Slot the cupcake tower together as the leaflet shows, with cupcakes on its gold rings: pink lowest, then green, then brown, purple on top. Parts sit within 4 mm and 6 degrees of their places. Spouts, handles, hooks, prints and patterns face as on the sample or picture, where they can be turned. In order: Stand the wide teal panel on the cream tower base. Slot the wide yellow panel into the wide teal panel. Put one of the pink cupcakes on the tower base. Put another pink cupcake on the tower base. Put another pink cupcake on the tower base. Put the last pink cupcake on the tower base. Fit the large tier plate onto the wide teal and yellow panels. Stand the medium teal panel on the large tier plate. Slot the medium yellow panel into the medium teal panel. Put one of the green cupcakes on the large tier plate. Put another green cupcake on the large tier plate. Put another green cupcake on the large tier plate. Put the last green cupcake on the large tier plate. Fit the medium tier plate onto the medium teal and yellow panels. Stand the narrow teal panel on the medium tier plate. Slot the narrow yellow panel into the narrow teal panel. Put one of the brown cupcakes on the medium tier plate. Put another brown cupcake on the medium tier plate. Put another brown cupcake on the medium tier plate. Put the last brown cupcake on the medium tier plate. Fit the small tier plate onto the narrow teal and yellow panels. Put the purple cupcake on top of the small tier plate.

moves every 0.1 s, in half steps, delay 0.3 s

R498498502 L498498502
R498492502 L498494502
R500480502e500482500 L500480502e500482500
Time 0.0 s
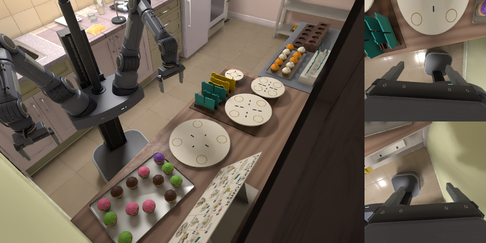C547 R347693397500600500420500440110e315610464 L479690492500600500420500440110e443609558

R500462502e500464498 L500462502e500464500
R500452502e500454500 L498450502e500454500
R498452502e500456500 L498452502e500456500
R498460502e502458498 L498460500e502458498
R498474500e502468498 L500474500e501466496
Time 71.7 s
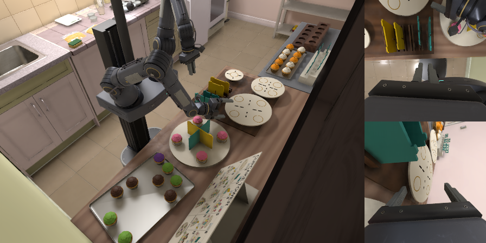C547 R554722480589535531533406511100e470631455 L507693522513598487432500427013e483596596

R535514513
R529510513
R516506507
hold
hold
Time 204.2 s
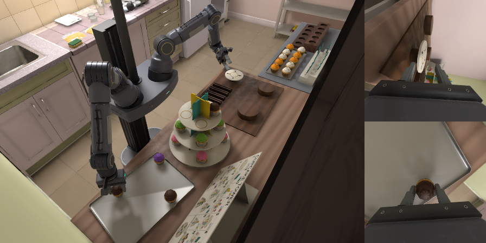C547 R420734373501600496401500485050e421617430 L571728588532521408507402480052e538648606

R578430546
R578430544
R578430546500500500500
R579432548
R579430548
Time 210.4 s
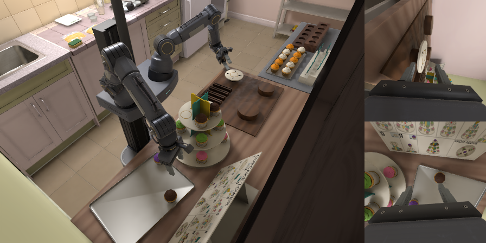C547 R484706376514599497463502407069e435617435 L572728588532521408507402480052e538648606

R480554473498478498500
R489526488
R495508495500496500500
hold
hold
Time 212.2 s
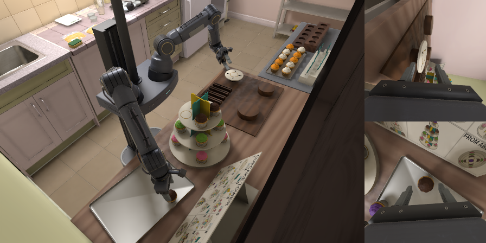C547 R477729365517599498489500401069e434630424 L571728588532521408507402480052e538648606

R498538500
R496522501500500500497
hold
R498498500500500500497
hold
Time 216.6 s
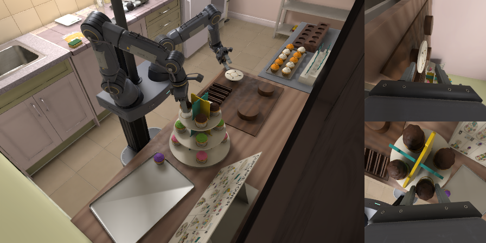C547 R497680442516599498489500401050e417595464 L572728588532521408507402480052e538648606

hold
R496500499
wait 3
R495512497
R495524497
R495530497
R498524500500500500519
R496512501
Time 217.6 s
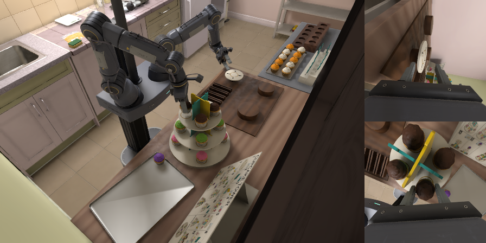C547 R497682442517599498489500401050e417595464 L572728588532521408507402480052e538648606

hold
hold
R498500498
hold
hold
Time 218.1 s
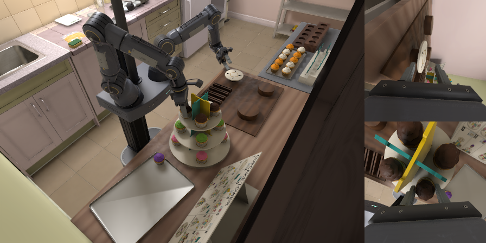C547 R497686442516599498489500401059e419596463 L572728588532521408507402480052e538648606

hold
R496478501 L502502481
R493456497500502498500 L509506464
R476436482500510498500 L511506453
R455432466500518500500 L510506459500500500460
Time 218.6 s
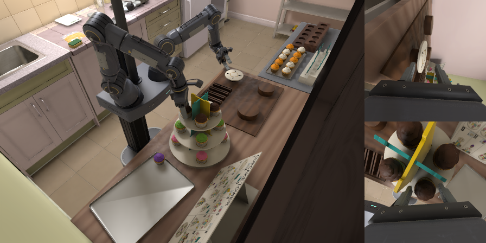C547 R497685442516599498489500401070e418596464 L572728587532521408507402480052e539648606

R433450450500526500500 L505502475500500500460
R421480440502530500500 L500500490500500500460
R416516437502532500500
R423544440500530500500 L498498500500500500460
R433570450500530502500 L498498500500500500471
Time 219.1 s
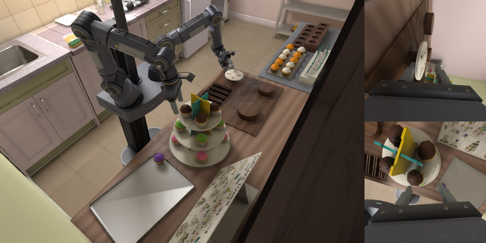C547 R485672432517598495472500404070e405595464 L574730579532521407507402481043e540647602

R445586458500532500500
R457598468500532500500
R464604474498530500500
R472604481498528500500e560506482
R476606482500528500500
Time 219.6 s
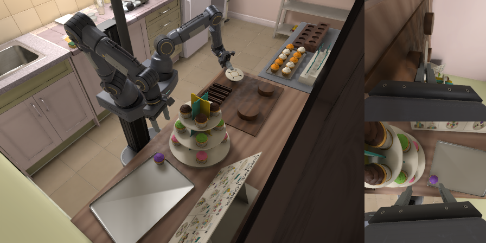C547 R469691419515599491446501416070e404595463 L574730579532521407507402480005e540647602

R478604484500528500500
R478600484500528500500
R482580489500522498500
R486554493500516498500
R491528496
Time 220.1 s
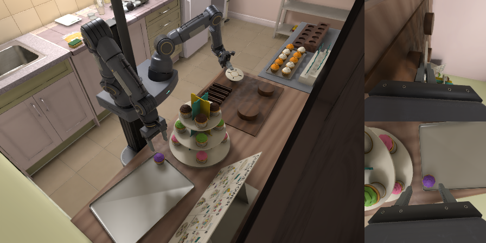C547 R464718414511599488427500432070e421599455 L575730579532521407507402480004e540647602

hold
hold
hold
hold
hold
R500498502
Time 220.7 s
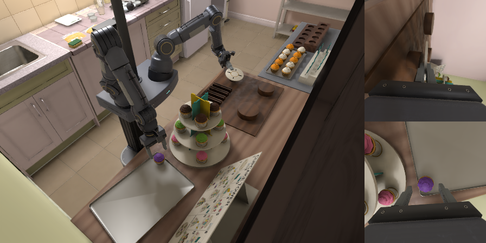C547 R462726413511599487422501437070e426602452 L574730579532521407507402480004e540647602

hold
R498500500
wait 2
L498476500495500497500
L498452498489500494500
L491436485485500495500
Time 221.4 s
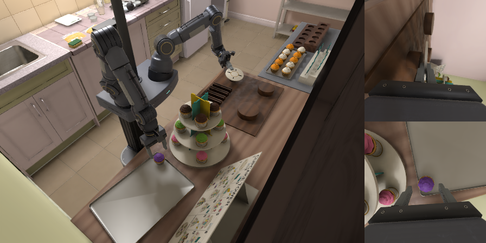C547 R462726413511599487422501437070e426602452 L574730579532521407507402480004e540647602

L482432469487504496500
L468430443489508498500e484444473
L458434421493510497500e480438461
L451436408496510499500e473432458
L449436406498512498500
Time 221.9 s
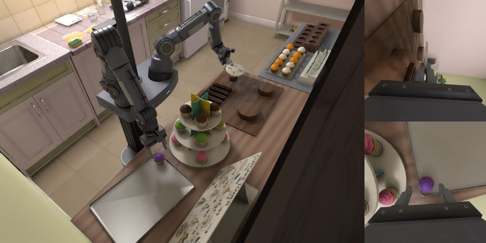C547 R462726414511599487422500437070e426602452 L573717574531511406504401489004e536638600

L449436408498512498500
L451436408496512499500
L451438410496512501500
L451436408496512501500
L451436408496510499500
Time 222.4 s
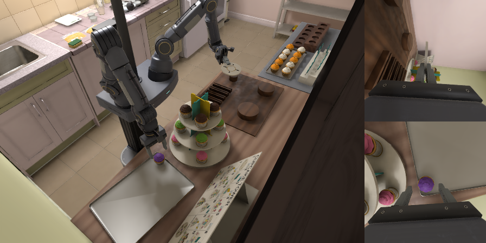C547 R462726413511599487422501437070e426602452 L561700550522508403502400492004e527620591

L452438412498510498500
L451438410498512498500
L451436408498512500500
L451436410496510501500
L450436410496510499500
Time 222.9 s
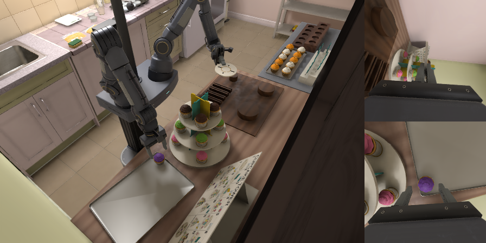C547 R462726413511599487422500437070e426602452 L549684526513505401501400495004e514607586

L450438410496510499500
L451440410496510499500
L451444408496510501500
L450448404498510500500
L450458402498508498500
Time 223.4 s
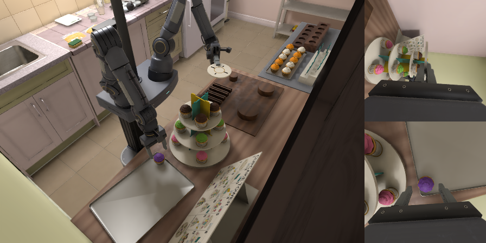C547 R462726413511599487422501437070e426602452 L537668502503502400500400498004e502600585

L447470398498506498500
L449488396
L449502396
L449510398e524512418
L455516407
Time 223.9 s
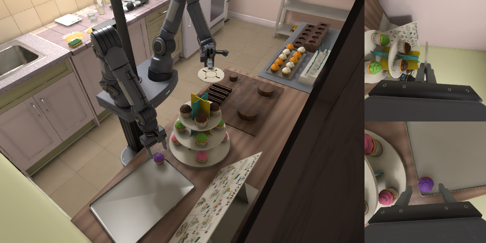C547 R462726413511599487422501437070e426602452 L524658475495501400500400499004e502599578

L466524431
L482528461
L495520485
L500506498
hold
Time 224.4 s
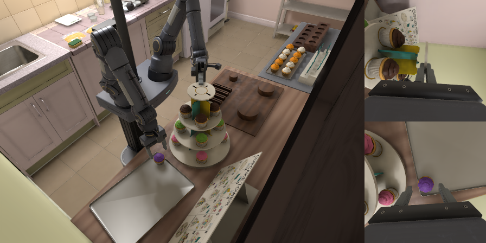C547 R462726413511599487422501437070e426602452 L513662452495501400500400499004e507602560

hold
hold
hold
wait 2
L500498502
L500498502498502500500
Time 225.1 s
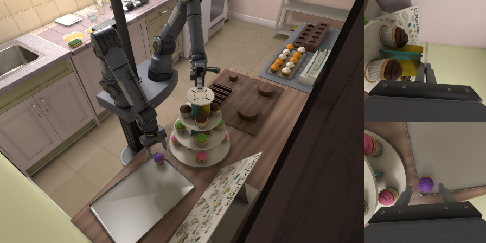C547 R462726413511599487422501437070e426602452 L513664451496501400500400499004e508602559

hold
hold
L498506502502500498500
R498498502 L498514502503500495500
L498516502
L498514500
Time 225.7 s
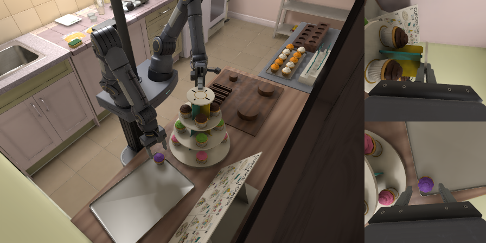C547 R462726413511599487422501437070e426602452 L513664451495500400500400500004e508603558

hold
L498502502
hold
hold
hold
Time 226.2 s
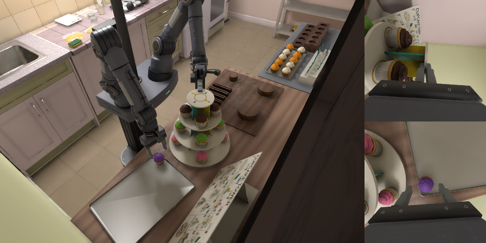C547 R462726413511599487422501437070e426602452 L513667451495501400498400499004e509604556

L496500503502500502517
hold
hold
hold
hold
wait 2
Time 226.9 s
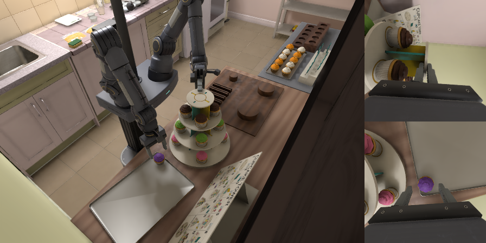C547 R462726413511599487422501437070e426602452 L513667451495502400499400498021e509604557

hold
L500498520500500500509
L500496543
L503492565
L502482573
L500456569
L494436562
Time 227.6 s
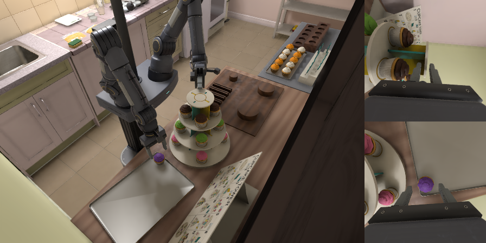C547 R462726413511599487422501437070e426602452 L513667457495502400499400498021e508602562

L490438573
R498502502 L485454591
R498514502 L485468601
R498528502500500500497 L484472603
R500542500 L483476601
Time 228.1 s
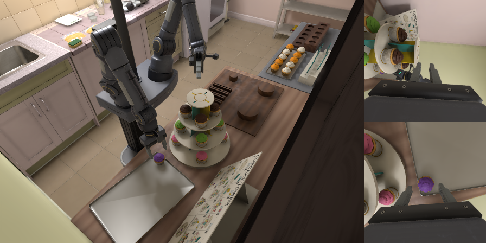C547 R462726413511599487422501437070e426602452 L512655476495502400499400498030e492596586

R500548500 L483478601
R498546500498500500497 L486482603
R498538500 L485490599
R498522500500500500497 L488504574
L493514546
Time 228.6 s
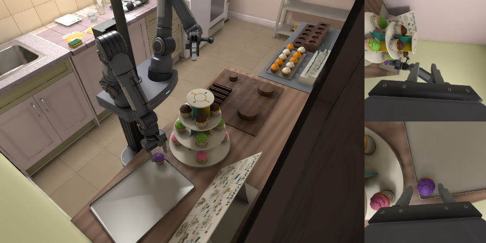C547 R462735413511599487422501437063e434608446 L508649502495502400499400498030e466598606

R498500500500500500497 L496512521
R498498502
R498498502500500500497
hold
hold
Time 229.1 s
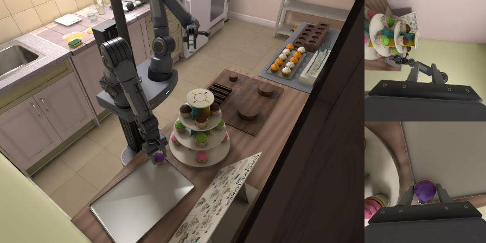C547 R462739413511599487422500437058e435610444 L506650516495502400499400498030e458599608

R498498500500500500497
hold
hold
R498498502500500500497
hold
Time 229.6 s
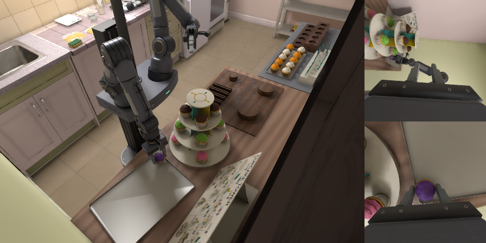C547 R462739413510599487422500437053e435610444 L506650516495502400499400498030e458599608

hold
hold
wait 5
R500478502
R505452503
R512422508
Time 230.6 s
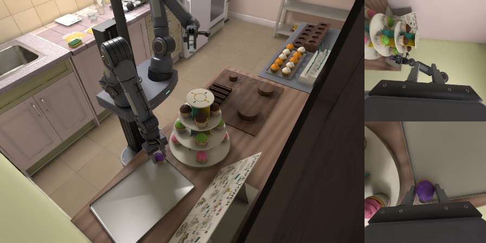C547 R462739413510599487422500437050e435610445 L506650516495502400499400498030e459599608

R519400513
R521392514
R521388514
R521390512
R523386514
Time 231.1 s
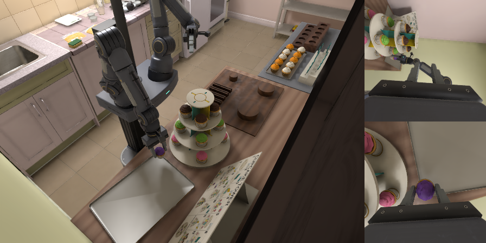C547 R465722415511599487422500437050e425599457 L506650516495502400499400498030e459599608

R525390515
R528390517
R533394520
R539396523
R546400526
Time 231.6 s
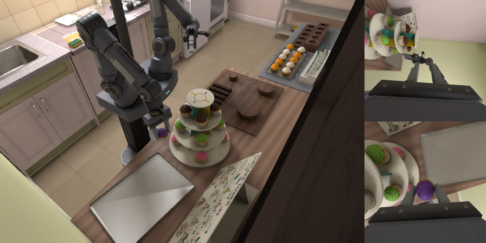C547 R471693419511599487422500437050e409594465 L506650516495502400499400498030e459599608

R553404530
R560410533
R567414538
R574424542
R581438547
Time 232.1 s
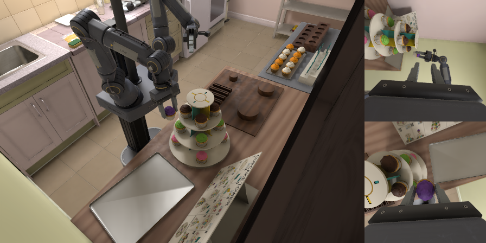C547 R483667426510599487422500437050e409593468 L506650516495502400499400498030e459599608

R587466550
R587492550
R573512540
R548520527
R521516514500500498500
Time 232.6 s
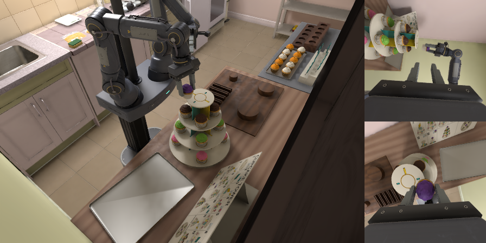C547 R504652437510599487422500437050e426595472 L506650516495502400499400498030e458599608

hold
hold
R498498498
hold
R496508499
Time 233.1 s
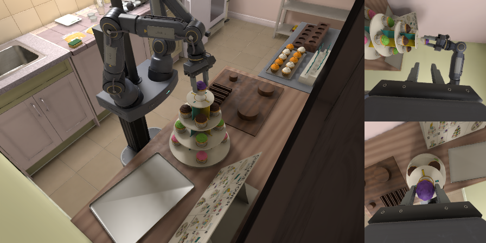C547 R513655443510599487422500438050e432596473 L506650516495502400499400498030e458599608

R494520499
R494526499e501500506
R496522499500500500519
R498514500
R498506500
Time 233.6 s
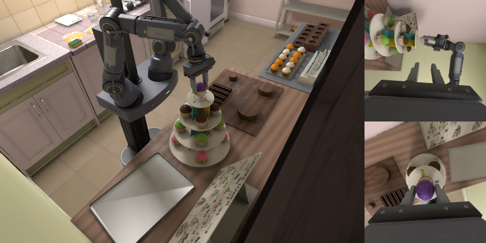C547 R513658442511599487422500437050e432596474 L506650516495502400499400498030e458599608

hold
hold
hold
hold
hold
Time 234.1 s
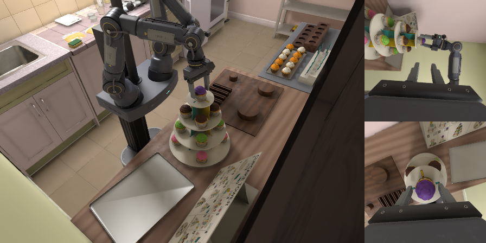C547 R513661442510599487422500437069e432596474 L506650516495502400499400498030e458599608

R496476501
R491456506
R464458525
R434474548
R412488562
R407496567
R406498570
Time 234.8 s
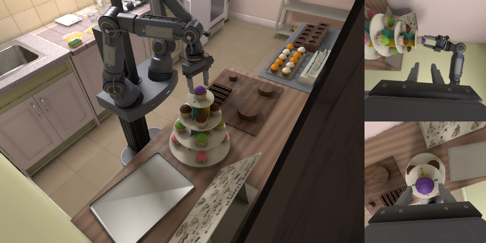C547 R508654445510599487422500437069e424594475 L506650516495502400499400498030e458599608

R411498565
R429500553
R451500538
R472500522
hold
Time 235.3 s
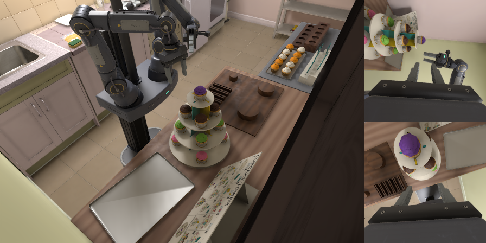C547 R485653462511598487422500437069e399593471 L506650516495502400499400498030e458599608

R498500500500500500500
hold
hold
hold
hold
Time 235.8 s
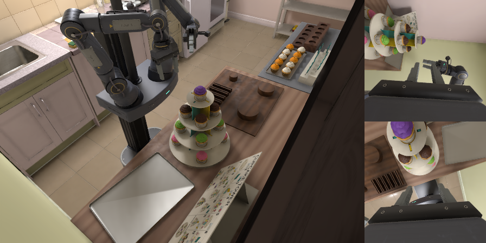C547 R480653466511599487422500437069e396594469 L506650516495502400499400498030e458599608

hold
hold
hold
hold
hold
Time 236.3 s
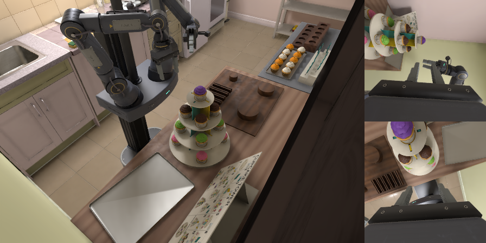C547 R480653466511599487422500437069e396594470 L506650516495502400499400498030e458599608

done
